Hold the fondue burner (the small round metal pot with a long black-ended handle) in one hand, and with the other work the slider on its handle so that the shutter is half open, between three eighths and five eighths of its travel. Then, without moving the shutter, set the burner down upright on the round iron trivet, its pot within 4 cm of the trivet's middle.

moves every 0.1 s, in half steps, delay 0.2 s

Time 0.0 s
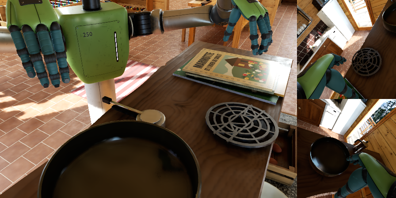C534 R456546351501600500546500411096t515488623i521606624m504606625r487607622l472604602e375546389 L565560409500600500454500589096t515512623i521394624m504394625r487393622l472396602e577560498

hold
L495502497500502500500
L487506493500506500500
L470512488500514500500
L454518481500522500500
L439524472500528500500
L428528468500532500500
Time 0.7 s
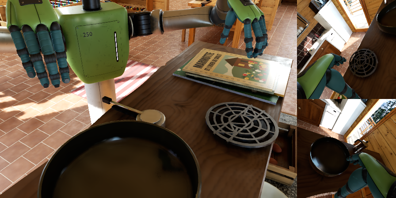C534 R456546351501600500546500411096t515488623i521606624m504606625r487607622l472604602e375546389 L561562407500600500461500592096t515512623i521394624m504394625r487393622l472396602e577561497

L424530466500534500500
L421530465500534500500
L423530464500534500500e487510464
L421532465500536500500
L423532467498536501500
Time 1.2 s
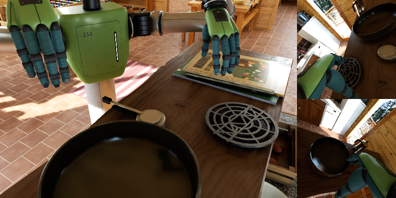C534 R456546351501600500546500411096t515488623i521606624m504606625r487607622l472604602e375546389 L541570398500600500490500600096t515512623i521394624m504394625r487393622l472396602e574565488

L423532464498536501500
L424534466500534500500
L427538469500534500500
L428544468500534500500
L434548468500534500500
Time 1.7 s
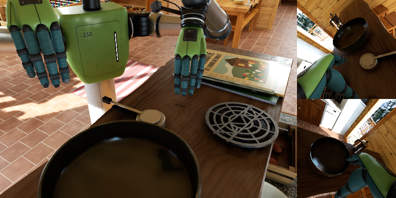C534 R456546351501600500546500411096t515488623i521606624m504606625r487607622l472604602e375546389 L520579389501600500524500597096t515512623i521394624m504394625r487393622l472396602e569569476

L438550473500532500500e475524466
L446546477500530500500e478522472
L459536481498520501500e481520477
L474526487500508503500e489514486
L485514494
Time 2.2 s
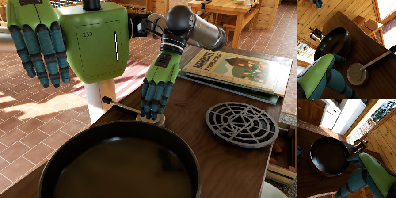C534 R456546351501600500546500411096t515488623i521606624m504606625r487607622l472604602e375546389 L503591381501600500552499586096t515512623i521394624m504394625r487393622l472396602e561576465

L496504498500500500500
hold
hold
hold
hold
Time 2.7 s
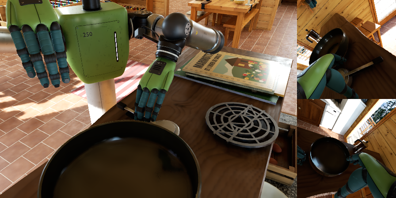C534 R456546351501600500546500411096t515488623i521606624m504606625r487607622l472604602e375546389 L501594380500600500553500585096t515512623i521394624m504394625r487393622l472396602e560578463

hold
L502500499500496500500
L508500497500490500500
L513500494500482500500
L518500491500474500500
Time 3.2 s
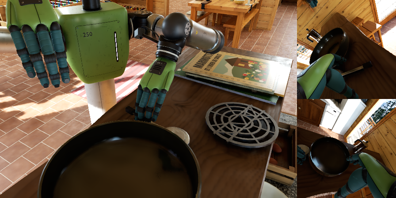C534 R456546351501600500546500411096t515488623i521606624m504606625r487607622l472604602e375546389 L501594380500600500551500586096t515512623i521394624m504394625r487393622l472396602e560578463

L520502487500468500500
L523502484500464500500
L522502483499462498500
L521500481499462498500
L519500479500464500500
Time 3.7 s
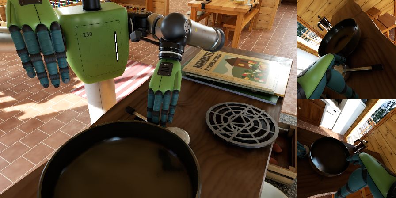C534 R456546351501600500546500411096t515488623i521606624m504606625r487607622l472604602e375546389 L506594376500600500526500597096t515512623i521394624m504394625r487393622l472396602e560576464

L521502478500464500500
L517502476500462500500
L514502476500462500500
L514502476499462498500
L513500474499464498500e479482481
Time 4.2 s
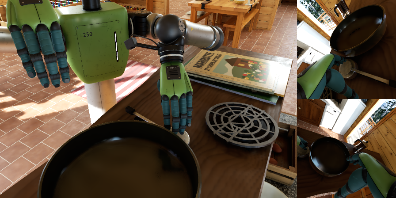C534 R456546351501600500546500411096t515488623i521606624m504606625r487607622l472604602e375546389 L512595371500600500490500600096t515512623i521394624m504394625r487393622l472396602e558574461

L510500477500466500500
L505502478500472500500
L507502477500482500500
L507500477
L504500486
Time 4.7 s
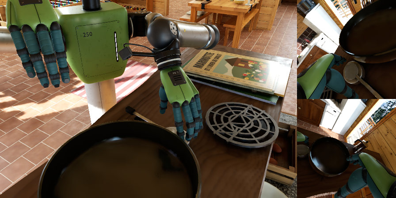C534 R456546351501600500546500411096t515488623i521606624m504606625r487607622l472604602e375546389 L514595364500600500461500592096t515512623i521394624m504394625r487393622l472396602e552570456

L501500494
hold
hold
L499510498
L497522500
L496534498
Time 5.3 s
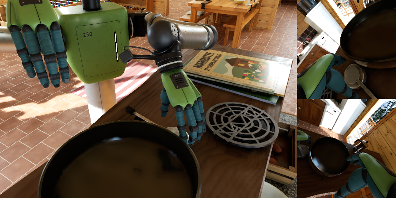C534 R456546351501600500546500411096t515488623i521606624m504606625r487607622l472604602e375546389 L515595361500600500460500591096t515512623i521394624m504394625r487393622l472396602e550570454

L499538498
L500536500
L498528504
L496520511
L497510518
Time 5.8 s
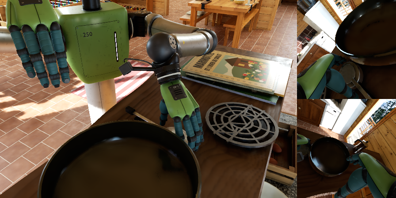C534 R456546351501600500546500411096t515488623i521606624m504606625r487607622l472604602e375546389 L515603361500600500460500591096t515512623i521394624m504394625r487393622l472396602e551575454

L494504531e517498515
L490502542e521496519
L489500550
L489500550i500502501
L489500544
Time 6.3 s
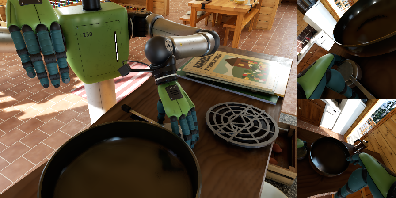C534 R456546351501600500546500411096t515488623i521606624m504606625r487607622l472604602e375546389 L513606368500600500460500591096t515512623i521393624m504394625r487393622l472396602e554576457

L492500535
L497500515502506499500
L503502498502512499500
L504502489500524500500
L503500490500532500500i500499500
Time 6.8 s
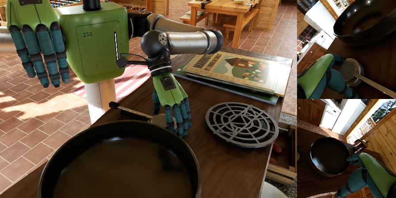C534 R456546351501600500546500411096t515488623i521606624m504606625r487607622l472604602e375546389 L511606377500600500461500592096t515512623i521394624m504394625r487393622l472396602e559577462

L501498494500536500500
L499498498500538500500
L500500500500538500500
L500502500500538500500e511504514
L500500500501538502500e510502513
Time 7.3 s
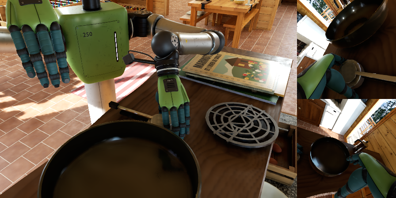C534 R456546351501600500546500411096t515488623i521606624m504606625r487607622l472604602e375546389 L511606376501600500489500599096t515512623i521395625m504394625r487393622l472396602e561579465

L498500501501538502500
L498500501500534500500
L498500501500528500500
L498500501498516501500
Li500498499
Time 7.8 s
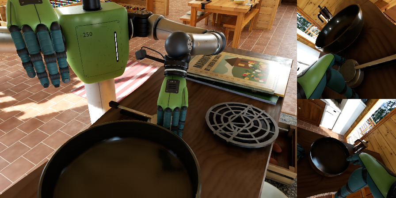C534 R456546351501600500546500411096t515488623i521606624m504606625r487607622l472604602e375546389 L511606376500600500524499597096t515512623i521395625m504394625r487393622l472396602e563580467

L501500502500500500500
Li500499500
Li500498499
Li501500500m500501500r500501500
R501502502t500506501i500494501m500494500r500494500l500496502 L494502502t500495501i500507501m500506500r500506500l500504502
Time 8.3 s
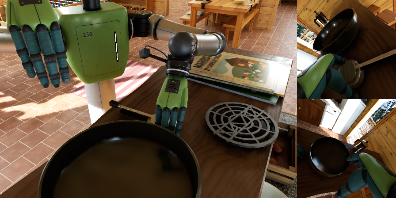C534 R456546351501600500546500411096t515488623i521606624m504606625r487607622l472604602e375546389 L511606376500600500531500595096t515512623i521396625m504394625r487393622l472396602e563581468

R502504503500502497500t500511501i500489501m500488500r500488500l500491504 L484502505t500489501i500513501m500512500r500512500l500509504
R502506506502502496500t500511501i500488501m500488500r500488500 L481502505t500488501i500514500m500512500r500512500
R503510510502504493500t500512500i500488500m500488500r500488500 L484500502t500487500i500511500m500512500r500512500
R507516515503506490500t500512500i500489500m500488500r500488500l501495503 L490500503t500488500i500497500m500511500r500511500l501505503
R508520519503508488500t500512500i500489500m500488500r500488500l501491503 Lt501485501i500507501m500502500r500504500l501505503
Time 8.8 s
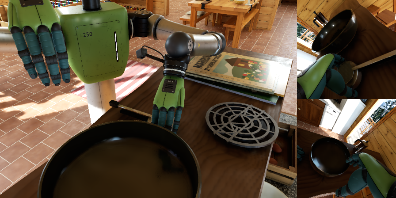C534 R456547351502600500545499411083t515498624i521595626m504596625r488596622l472597606e374547389 L508606377500600500531500595082t515502624i521406625m504404625r488404622l472403606e563581467

R507524522504510486500t500513500i500489500m500488500r500488500l501486503 Lt501470500i499517501m500505500
R510528525506510482500t500511500i500488500m500488500r500488500l500484501 Lt502460496i499523499m500510499
R511530527506510482500t500501500i500498500m500499500r500495500l500491500
R511530527506512482500t501509499i500495499m500497499r500495500l500493500 Lt502461495i499525499m501513499r500502500l499501500
R512530528506512482500t499500500i500497500m500497500l500499500 L502494499
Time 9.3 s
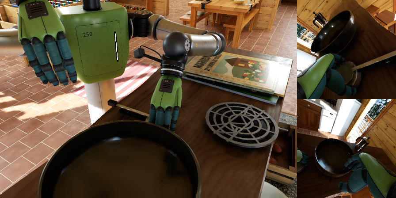C534 R459553357515599503538497407047t515516624i521578626m504578625r488578622l473581609e370552388 L507606377500600500531500595075t515497625i521406625m504407625r487411622l473410609e563581467

R512530528506510482500t500503500l500498500 L503484500
R511530527506510482500t500504500i500498500m500499500 L503476500500492500500
R513532526506512482500t502520496i500490498m500496499 L504474499500482500500
R514534524506512482500t500502500i500499500m500499500 L507470499500474500500
R516534523506510482500i500502500 L513470500500470500500
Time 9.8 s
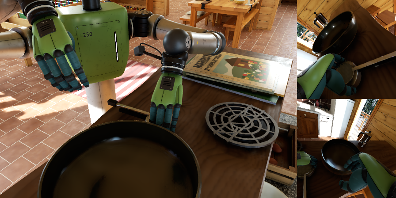C534 R463561365532595506527497404038t515520624i521573626m504574625r488573622l473575609e365558388 L507604377500600500529500596075t515497625i521407625m504407625r487412622l473415610e562580467

R516534520505510483500i500505501e487516503 L517470499500468500500
R517534518503512482500 L520472499500466500500
R517534515505512483500t500498500 L523472500500464500500
R516530510506510485500 L524476498500466500500e498474501
R516526508504506486500 L526480497500470500500
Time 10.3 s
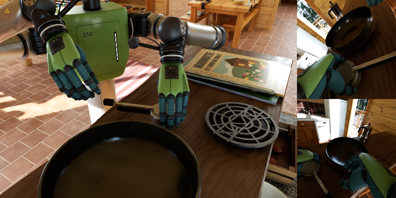C534 R468570370548588506516498401035t515522624i521572625m504572625r488573622l473575609e361563388 L511596377500600500501500600075t515497625i521407625m504407625r487412622l473415610e562574466

R512522506503504490500 L524484498500472500500
R510518503 L518488501500478500500
R508512501502502499500 L513492500500486500500
R506506501
R501502502
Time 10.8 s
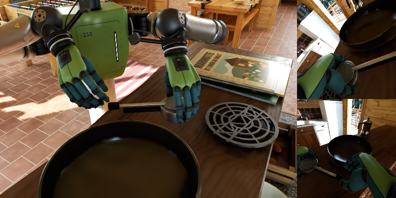C534 R472577372557582506510500401036t515521624i521572625m504572625r488573622l473575609e361568388 L517592377500600500474500596075t515497625i521407625m504407625r487412622l473415610e561569465

hold
L500498500
Ri500499500r500499500
R502504499t500505500i500495500m500495500r500495500l500495500
R506512501i500495500r500495500
R513522500500502500500i500495500m500495500r500495500l500495500
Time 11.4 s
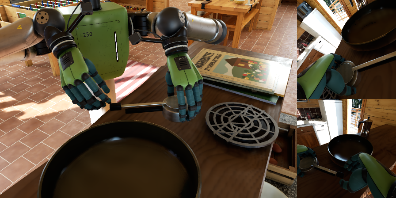C534 R473577372557582506510500400035t515521624i521572625m504572625r488572622l473575609e362568388 L518591377500600500471500596075t515497625i521407625m504407625r487412622l473415610e561569465

R521532501500504500500t500504500i500495500m500495500r500495500l500495500
R521532501t500503500i500495500m500495500r500495500l500495500
R514524502t500503500i500495500m500495500r500495500l500495500
R507514502t500504500i500494500m500495500r500495500l500495500
Rt500504500i500494500m500495500r500495500l500495500 L500498500500498500500m500514499r500505500
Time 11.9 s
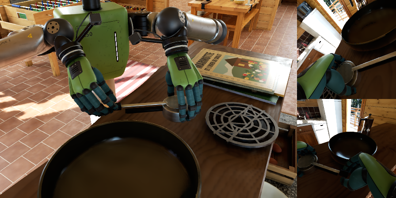C534 R477584372557582505508500400021t515528624i521564626m504564625r488564622l473567609e365571386 L518591377500600500471500596075t515497625i521407625m504407625r487412622l473414610e561569465

Rt500504500i500499500m500495500r500495500l500495500
R500500500t500504500m500495500r500494500l500495500
Rt501508498i500493498m500498499r500494500l500494500
Rt502522492i499485495m500494496
Rt504534484i499480492m501490494 Lt505461495
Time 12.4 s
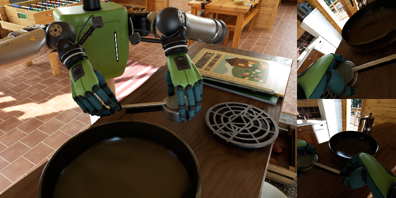C534 R478585372557582505508500400013t515531625i521561626m504559626r488556622l472559609e366571386 L518591377500600500471500596075t513497625i521407625m504407625r487413622l473414610e561569465

Rt504534483i499479491
Rt504534483i498478490m501488494r500499500l500498500
hold
Ri491478490m500488495
R498500501t505534483i490482492m500485493r500498500l500499500 Lt505461495m501513499r500502500l500497499
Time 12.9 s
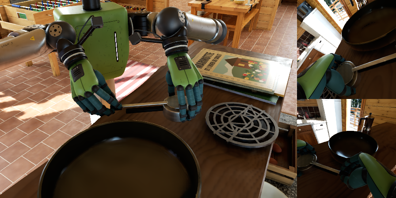C534 R477585372557582504507500400008t516534624i531556625m505559625r488553622l472554609e366571386 L518591377500600500471500596075t514497625i521407625m504407625r487414622l473414610e561569465

R490502500
R482502499t506529485m500486494 Lr500501500
R473500498 L503498500
R469500497
R468500498e467494513
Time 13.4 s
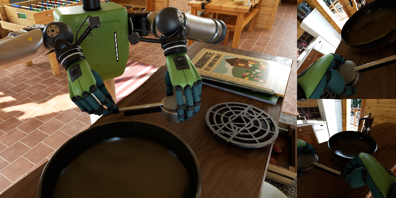C534 R475585372558582505508500400001t514540622i518554625m504559626r488551622l472553609e364572386 L518591377500600500471500596075t516497625i522407625m505407625r487414622l473413610e561569465

R470500498
R476500499
R485500497
hold
Lt502460494r501500500
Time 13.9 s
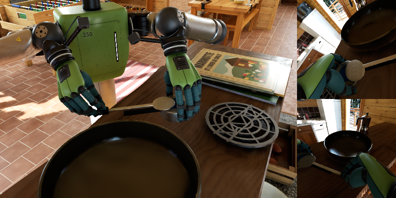C534 R469586372558582505508500400001t514540622i518554625m504559626r488550622l472553609e357572389 L517591377500600500472500596075t516497625i522407625m505407625r487414622l473413610e561569465

hold
Rt505528486i502481491
Rt504523489i502485493m501491495r500504500l499503501 Lr500502500
Rt502502499i502504500m500506499r499516502l498513502
R494494499t500476503i501524501m500521500r500527501l500526501
R492488499t499467503i501529501m500519500r500528499l500525500
R484476500t499469502i501525500m500516500 L508500501
R475466497t499485499m500509499r500510499l502511498 L518498501
